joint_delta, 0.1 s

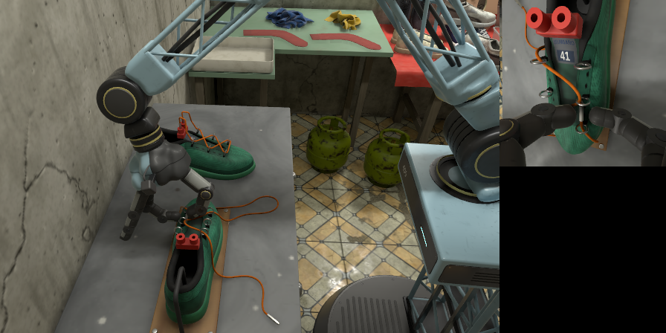R joints -3 35 10 95 7 67 3, 665 161 83, -32 15 -94, 95 11 -30, 14, tips 0 -20 158, 30 122 159, 0 18 160, -30 122 159. Torso joints 524. Camera 481 700 701, 7 -75 -65, -99 -10 1

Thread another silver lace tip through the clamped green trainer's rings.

R479498484499471502528501t500500500i500503497m500500500r500503497
